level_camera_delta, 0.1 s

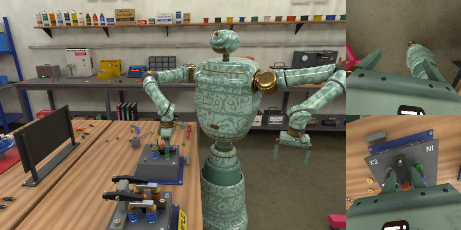R -35 530 948, 0 100 0, -9 0 -100, 37. L 528 525 831, -1 100 0, -92 -1 38, 110. Base. Camera 661, 0 35 94, 100 1 0

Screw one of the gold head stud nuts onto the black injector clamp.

R500490500500500500507 L500500500 B500500500
